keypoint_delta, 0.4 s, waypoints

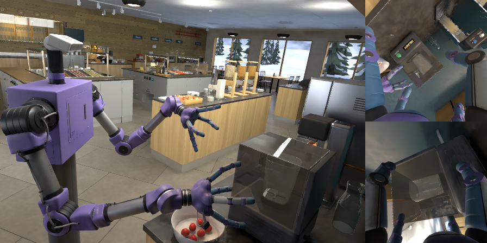R 249 497 760, 99 -9 9, -5 40 91, 195, tips 0 -110 179, 110 0 179, -2 111 178, -110 0 179. L 173 401 1179, 77 34 -54, 58 0 82, 136, tips 0 78 179, 146 0 157, 0 -78 179, -143 0 160. Camera 700, 2 29 96, 100 -8 0

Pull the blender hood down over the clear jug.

R497500500498500499500502498t500500500i500500500m503498501r500500500 L500500500503500504498500496i500500500m500499500r496500496
